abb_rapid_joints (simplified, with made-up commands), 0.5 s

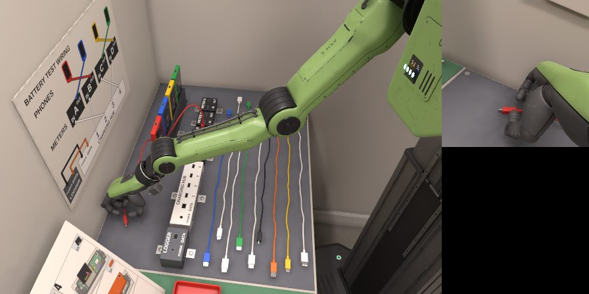R joints 33 0 45 -36 23, 675 -142 15, 12 23 -96, 95 -31 4, 10, tips 17 29 107, 17 65 108, 6 43 74, -10 40 66. Torso joints 834. Base. Camera 526 412 824, -13 -68 -73, -98 18 0
MoveAbsJ [32.5,-0.1,45.1,-35.6,22.8], v10, fine, tool0;
g_MoveTo 10.0;
Set_thumb [17.5,29.2,106.5];
Set_index [17.4,65.2,107.9];
Set_middle [6.2,43.3,74.3];
Set_ring [-9.9,39.8,66.1];
Set_torso [833.7];
Set_base [0.0,0.0,0.0];

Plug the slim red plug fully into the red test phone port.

MoveAbsJ [34.5,-0.5,39.2,-31.8,22.4], v50, fine, tool0;
Set_thumb [17.4,29.3,106.5];
Set_index [17.6,65.5,107.2];
Set_middle [6.2,43.3,73.9];
Set_ring [-10.0,40.0,65.5];
Set_base [0.1,0.0,0.0];
